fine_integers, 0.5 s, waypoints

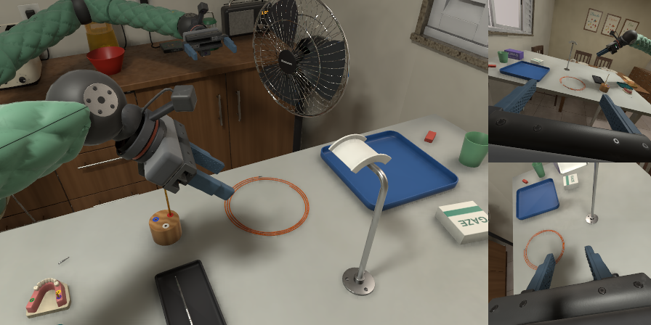R 729 -426 1095, 71 5 -71, 6 -100 -1, 52. L 809 163 1076, 21 -97 -7, -98 -21 1, 110. Camera 687 -839 1438, 15 78 -61, 98 -22 -3
72906,-42640,109495,-28679,-802,-11874,5232,80898,16276,107558,14268,-11416,13205,11000

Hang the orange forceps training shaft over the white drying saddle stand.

79741,-38763,100156,-30500,-565,-7080,3935,80917,16325,107534,14254,-11418,13218,11000
